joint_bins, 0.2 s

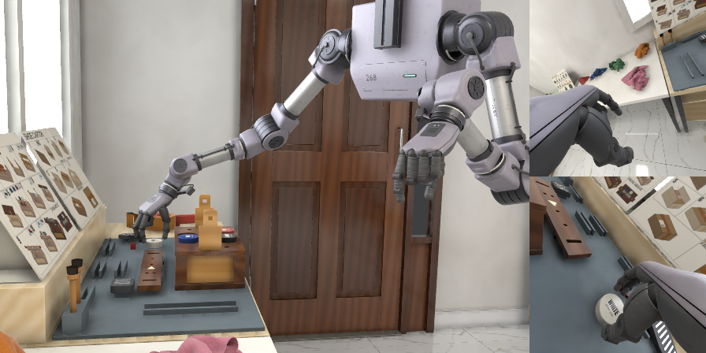R joints 8 42 55 66 -39 -37, 434 -621 42, 0 0 -100, 100 0 0, 62, tips 15 8 124, 24 85 125, 5 86 125, -11 40 66, -27 37 59. L joints -8 15 142 11 -96 12, 380 300 294, 0 0 -100, -100 0 0, 38, tips 15 -10 124, 24 -82 125, 5 -44 74, -11 -40 66, -27 -38 59. Torso joints 584. Base. Camera 1228 884 438, -63 -77 -12, -77 63 2

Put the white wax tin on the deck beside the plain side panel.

132 126 119 134 130 117 142 128 129 128 128 126 128 128 126 128 128 128 128 128 128 128 128 128 128 128 128 128 101 128 128 128 128 128 128 128 128 128 128 128 128 128 128 128 128 128 128 128
